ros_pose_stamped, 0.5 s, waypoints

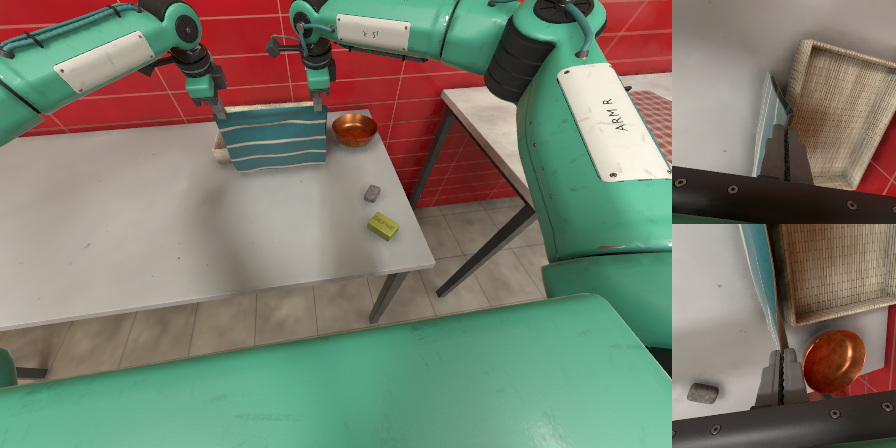R 757 -54 220, 27 0 -96, 96 2 27, 2. L 752 199 222, 27 1 -96, 96 2 27, 2. Base. Head -9 54. Camera 129 -10 549, 57 -9 -82, -15 -99 0
right_pose: {position: {x: 0.7572, y: -0.0537, z: 0.2202}, orientation: {x: 0.695, y: 0.706, z: 0.097, w: 0.096}}
right_gripper: {position: 0.0022}
left_pose: {position: {x: 0.7517, y: 0.1988, z: 0.2221}, orientation: {x: 0.692, y: 0.709, z: 0.098, w: 0.096}}
left_gripper: {position: 0.0024}
base: {forward: 0.0000, left: 0.0000, turn_left: 0.000}
head: {pan: -0.149, tilt: 0.951}

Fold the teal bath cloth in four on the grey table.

right_pose: {position: {x: 0.7309, y: -0.0540, z: 0.1991}, orientation: {x: 0.692, y: 0.703, z: 0.119, w: 0.114}}
right_gripper: {position: 0.0000}
left_pose: {position: {x: 0.7261, y: 0.1984, z: 0.2007}, orientation: {x: 0.689, y: 0.706, z: 0.117, w: 0.114}}
left_gripper: {position: 0.0010}
base: {forward: 0.0001, left: -0.0001, turn_left: 0.000}
head: {pan: -0.147, tilt: 0.950}
